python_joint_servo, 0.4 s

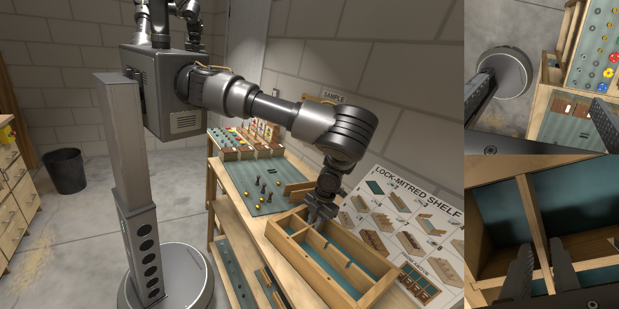R joints 86 77 -122 99 -54 -6 -62, 358 -565 941, 0 0 -100, -13 -99 0, 20. L joints 157 45 -138 111 -83 41 -151, 423 402 1372, 0 0 -100, 94 -33 0, 110. Torso joints 906. Base. Camera -287 -786 1519, 59 66 -47, 77 -64 8
right.servo_j([1.493, 1.346, -2.134, 1.730, -0.937, -0.113, -1.088])
right.gripper.move(0.020)
left.servo_j([2.737, 0.792, -2.407, 1.937, -1.449, 0.717, -2.627])
left.gripper.move(0.110)
torso.move(0.906)
base.move(0.000, 0.000, 0.000)

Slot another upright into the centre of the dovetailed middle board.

right.servo_j([1.575, 1.292, -2.061, 1.792, -1.096, -0.102, -0.927])
left.servo_j([2.733, 0.790, -2.408, 1.930, -1.447, 0.717, -2.631])
